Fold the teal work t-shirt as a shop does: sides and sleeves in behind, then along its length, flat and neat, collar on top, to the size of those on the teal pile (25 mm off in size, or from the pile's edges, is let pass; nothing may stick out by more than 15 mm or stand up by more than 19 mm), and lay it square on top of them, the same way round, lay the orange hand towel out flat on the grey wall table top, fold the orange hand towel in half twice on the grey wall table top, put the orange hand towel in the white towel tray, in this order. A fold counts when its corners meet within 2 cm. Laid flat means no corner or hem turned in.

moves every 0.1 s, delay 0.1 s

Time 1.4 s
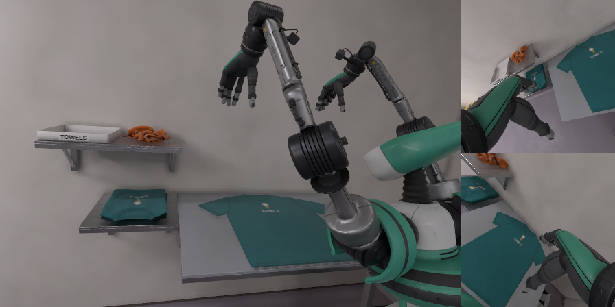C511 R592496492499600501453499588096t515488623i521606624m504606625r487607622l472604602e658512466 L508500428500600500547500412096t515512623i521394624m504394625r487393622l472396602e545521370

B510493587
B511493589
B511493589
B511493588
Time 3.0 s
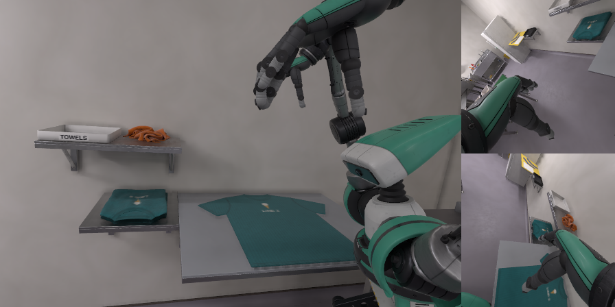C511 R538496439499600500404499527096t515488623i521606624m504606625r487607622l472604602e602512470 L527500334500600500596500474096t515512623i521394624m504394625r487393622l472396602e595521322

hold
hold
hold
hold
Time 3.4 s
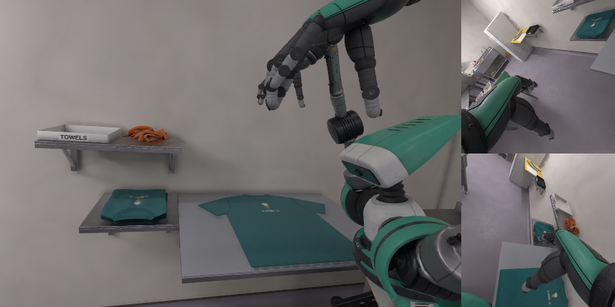C511 R537496437499600500403499524096t515488623i521606624m504606625r487607622l472604602e600512469 L529499331500600500597500476096t515512623i521394624m504394625r487393622l472396602e597521321

hold
R499501500499500500500
R497503499496499499500
R493505497493499498500
R490507496489498498500
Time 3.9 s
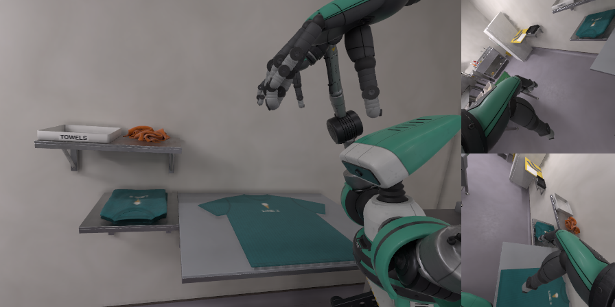C511 R536497437499600498403500524096t515488623i521606624m504606625r487607622l472604602e600513470 L529499331500600499597500476096t515512623i521394624m504394625r487393622l472396602e597521321

R488510494485498497500
R486512494480498495500
R485513493476498493500
R485512493472499491500e485513526
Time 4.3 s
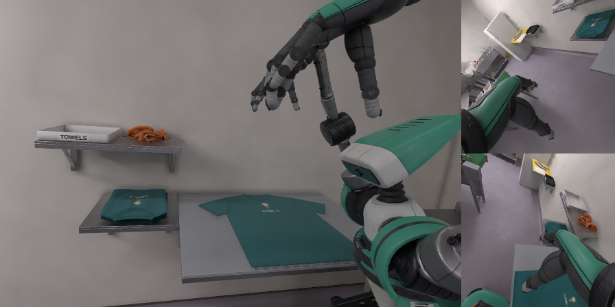C511 R532500434505598479403509520096t515488623i521606624m504606625r487607622l472604602e595515476 L529499331500600499597500476096t515512623i521394624m504394625r487393622l472396602e597521321

R486510493468500489500e485516530
R487507495464501486500e484520533
R489504498461502482500e482526536
R490499503458504478500e483530539
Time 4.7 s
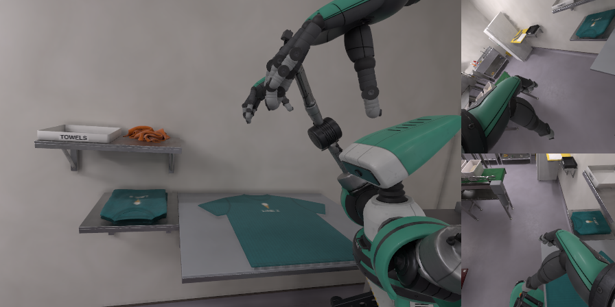C511 R527504429520578441406532510096t515488623i521606624m504606625r487607622l472604602e589522487 L529499331500600500597500476096t515512623i521394624m504394625r487393622l472396602e597521321

R492494511455505473500e485534542
R493489521453505468500
R492485532452505463500
R491483545452504459500
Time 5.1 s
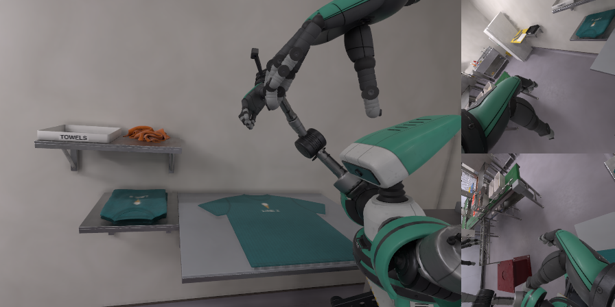C511 R524500431534520408424564486096t515488623i521606624m504606625r487607622l472604602e582535503 L529499331500600500597500476096t515512623i521394624m504394625r487393622l472396602e597521321

R490484558452502455500
R489487571451500452500
R489493582451496449500
R489500591452492447500
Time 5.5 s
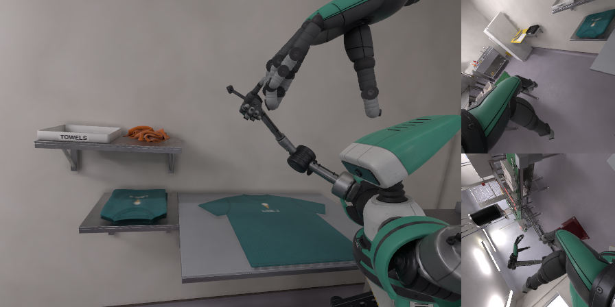C511 R519490453518443420469574440096t515488623i521606624m504606625r487607622l472604602e582556519 L529499331500600500597500476096t515512623i521394624m504394625r487393622l472396602e597521321

R490509596452488447500
R493518597452484448500
R496528594453481449500
R499534588453478451500
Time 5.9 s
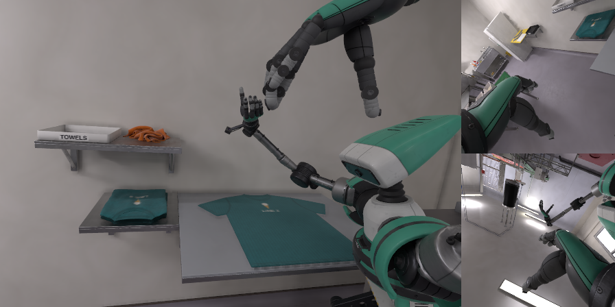C511 R512492492466411470522524405096t515488623i521606624m504606625r487607622l472604602e593576534 L529499331500600500597500476096t515512623i521394624m504394625r487393622l472396602e597521321

R500540582451476453500
R495547578449479454500
R485556576450488456500
R474566574456501458500e535508507
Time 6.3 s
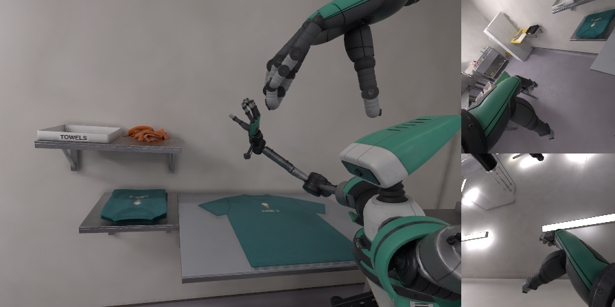C511 R508508527417445500538442428096t515488623i521606624m504606625r487607622l472604602e612588543 L529499331500600500597500476096t515512623i521394624m504394625r487393622l472396602e597521321

R468576569466511460500e523503504
R471583562476516460500e515500503
R480585555485516461500
R491579550493516462500e506501501
